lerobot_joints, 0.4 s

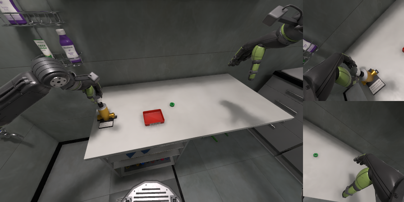R joints 100 66 -59 99 -99 98 -151, 474 -364 307, 0 0 -100, 100 0 0, 96, tips 15 -12 123, 21 106 124, 4 106 125, -13 107 122, -28 104 102. L joints 73 61 -53 120 63 -90 50, 475 258 160, 0 0 -100, -100 2 0, 23, tips 15 -27 124, 23 -67 126, 6 -64 125, -10 -41 57, -22 -41 51. Torso joints 305. Camera 104 -2 494, 72 -1 -69, -2 -100 0
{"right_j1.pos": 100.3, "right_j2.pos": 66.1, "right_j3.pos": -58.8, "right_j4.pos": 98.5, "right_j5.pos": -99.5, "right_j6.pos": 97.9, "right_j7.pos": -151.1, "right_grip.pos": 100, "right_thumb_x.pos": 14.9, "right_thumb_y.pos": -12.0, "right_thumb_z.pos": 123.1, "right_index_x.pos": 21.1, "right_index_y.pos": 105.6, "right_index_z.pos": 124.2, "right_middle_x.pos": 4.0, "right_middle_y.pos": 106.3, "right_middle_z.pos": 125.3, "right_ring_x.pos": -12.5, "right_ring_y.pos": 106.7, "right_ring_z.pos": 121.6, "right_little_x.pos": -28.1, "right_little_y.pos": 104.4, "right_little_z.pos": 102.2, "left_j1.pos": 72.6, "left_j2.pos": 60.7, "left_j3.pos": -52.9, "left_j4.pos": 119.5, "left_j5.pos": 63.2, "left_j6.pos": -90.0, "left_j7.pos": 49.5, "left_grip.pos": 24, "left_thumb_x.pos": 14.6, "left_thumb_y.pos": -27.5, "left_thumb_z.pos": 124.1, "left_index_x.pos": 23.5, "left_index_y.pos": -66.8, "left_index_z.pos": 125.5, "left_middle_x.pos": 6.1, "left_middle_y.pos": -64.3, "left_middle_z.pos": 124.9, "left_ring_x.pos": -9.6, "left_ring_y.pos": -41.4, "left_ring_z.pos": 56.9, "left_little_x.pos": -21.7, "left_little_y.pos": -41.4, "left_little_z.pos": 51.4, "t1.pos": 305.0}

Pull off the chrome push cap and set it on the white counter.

{"right_j1.pos": 100.3, "right_j2.pos": 66.1, "right_j3.pos": -58.8, "right_j4.pos": 98.5, "right_j5.pos": -99.5, "right_j6.pos": 98.0, "right_j7.pos": -151.1, "right_grip.pos": 100, "right_thumb_x.pos": 14.9, "right_thumb_y.pos": -12.0, "right_thumb_z.pos": 123.1, "right_index_x.pos": 21.1, "right_index_y.pos": 105.6, "right_index_z.pos": 124.3, "right_middle_x.pos": 3.9, "right_middle_y.pos": 106.3, "right_middle_z.pos": 125.3, "right_ring_x.pos": -12.6, "right_ring_y.pos": 106.7, "right_ring_z.pos": 121.6, "right_little_x.pos": -28.2, "right_little_y.pos": 104.3, "right_little_z.pos": 102.2, "left_j1.pos": 73.4, "left_j2.pos": 60.3, "left_j3.pos": -52.6, "left_j4.pos": 119.2, "left_j5.pos": 63.8, "left_j6.pos": -91.0, "left_j7.pos": 49.3, "left_grip.pos": 8, "left_thumb_x.pos": 16.7, "left_thumb_y.pos": -49.5, "left_thumb_z.pos": 117.1, "left_index_x.pos": 21.5, "left_index_y.pos": -53.5, "left_index_z.pos": 121.5, "left_middle_x.pos": 5.8, "left_middle_y.pos": -54.6, "left_middle_z.pos": 120.9, "left_ring_x.pos": -10.6, "left_ring_y.pos": -42.2, "left_ring_z.pos": 56.2, "left_little_x.pos": -21.4, "left_little_y.pos": -41.4, "left_little_z.pos": 51.3, "t1.pos": 305.0}
